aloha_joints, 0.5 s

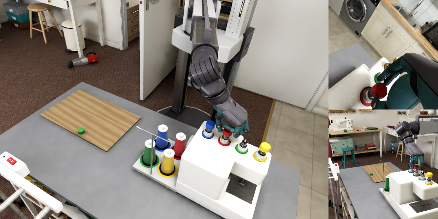R joints -27 93 229 37 -86 -80, 635 430 274, 1 1 -100, -29 96 1, 35, tips 15 23 122, 24 72 123, 7 73 123, -8 32 78, -18 32 70. Torso joints 694. Base. Camera 1201 523 798, -65 -39 -65, -56 82 6
[-0.475, 1.628, 0.229, 0.639, -1.494, -1.397, 0.37, 0.015, 0.023, 0.122, 0.024, 0.072, 0.123, 0.007, 0.073, 0.123, -0.008, 0.032, 0.078, -0.018, 0.032, 0.070, 0.694, 0.000, 0.000, 0.000]

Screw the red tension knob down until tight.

[-0.475, 1.628, 0.230, 0.639, -1.495, -1.395, 0.11, 0.015, 0.024, 0.121, 0.024, 0.063, 0.123, 0.007, 0.061, 0.123, -0.008, 0.032, 0.078, -0.018, 0.032, 0.071, 0.694, 0.000, 0.000, 0.000]
